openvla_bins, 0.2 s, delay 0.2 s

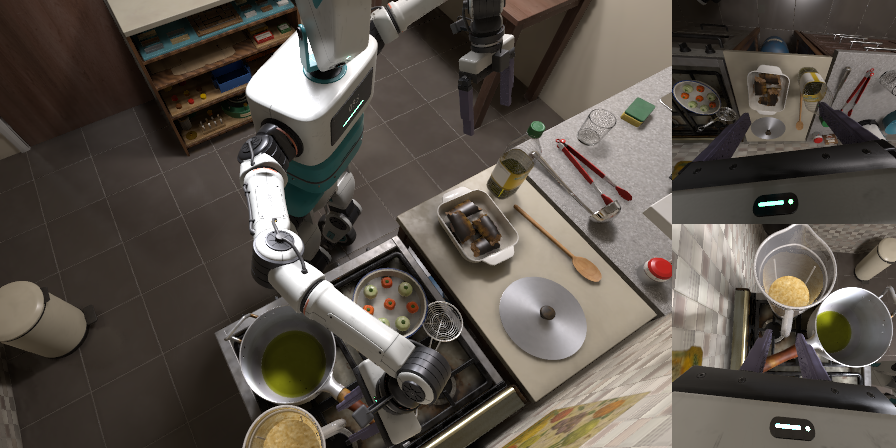R 27 368 778, -38 59 71, -41 -80 44, 45. L 362 -261 992, 26 69 68, 75 -59 31, 128. Base. Camera 1978, -1 -48 -88

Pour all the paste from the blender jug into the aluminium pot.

121 138 141 128 127 127 90 128 128 128 128 128 128 255 128 128 128
